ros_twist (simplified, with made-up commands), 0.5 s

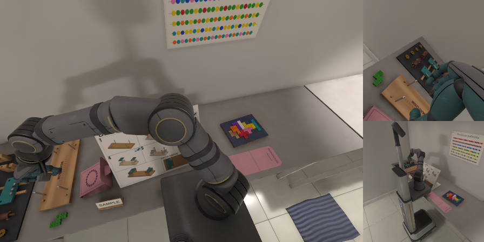R 228 522 253, -1 -1 -100, -5 100 -1, 29, tips 12 11 91, 13 68 92, 5 36 62. Base. Camera 10 142 723, 56 -14 -81, -25 -97 0

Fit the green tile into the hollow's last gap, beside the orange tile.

twist: {linear: {x: -0.125, y: 0.153, z: -0.228}, angular: {x: 0.00, y: 0.00, z: 0.00}}
gripper: {position: 0.029}
thumb: {thumb_x: 0.000, thumb_y: 0.000, thumb_z: 0.000}
index: {index_x: 0.000, index_y: 0.000, index_z: 0.000}
middle: {middle_x: 0.000, middle_y: 0.000, middle_z: 0.000}
cmd_vel: {linear: {x: 0.000, y: 0.000}, angular: {z: 0.000}}
